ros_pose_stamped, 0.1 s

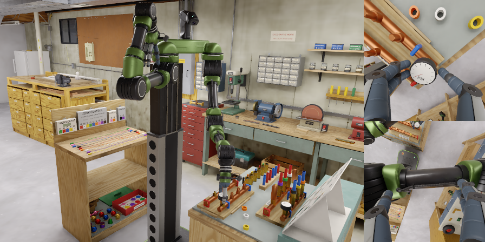R 144 -381 1643, 0 0 -100, 39 -92 0, 126, tips 0 -75 146, 12 74 147, -12 74 147. L 479 -198 980, -10 14 -98, 58 -79 -17, 55, tips 0 37 146, 12 -35 146, -12 -35 146. Base. Camera 1121 -1327 1733, -61 74 -27, 76 64 3
right_pose: {position: {x: 0.1436, y: -0.3807, z: 1.6427}, orientation: {x: -0.980, y: -0.197, z: -0.001, w: 0.002}}
right_gripper: {position: 0.1261}
right_thumb: {thumb_x: 0.0000, thumb_y: -0.0749, thumb_z: 0.1456}
right_index: {index_x: 0.0115, index_y: 0.0736, index_z: 0.1467}
right_middle: {middle_x: -0.0115, middle_y: 0.0736, middle_z: 0.1467}
left_pose: {position: {x: 0.4789, y: -0.1983, z: 0.9804}, orientation: {x: -0.947, y: -0.310, z: 0.026, w: 0.084}}
left_gripper: {position: 0.0552}
left_thumb: {thumb_x: 0.0000, thumb_y: 0.0370, thumb_z: 0.1456}
left_index: {index_x: 0.0115, index_y: -0.0354, index_z: 0.1462}
left_middle: {middle_x: -0.0115, middle_y: -0.0353, middle_z: 0.1463}
base: {forward: 0.0000, left: 0.0000, turn_left: 0.000}

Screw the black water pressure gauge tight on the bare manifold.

right_pose: {position: {x: 0.1436, y: -0.3809, z: 1.6426}, orientation: {x: -0.980, y: -0.197, z: -0.001, w: 0.002}}
left_pose: {position: {x: 0.4781, y: -0.1984, z: 0.9795}, orientation: {x: -0.948, y: -0.306, z: 0.027, w: 0.084}}
left_gripper: {position: 0.0453}
left_thumb: {thumb_x: 0.0000, thumb_y: 0.0320, thumb_z: 0.1456}
left_index: {index_x: 0.0115, index_y: -0.0304, index_z: 0.1462}
left_middle: {middle_x: -0.0115, middle_y: -0.0303, middle_z: 0.1463}
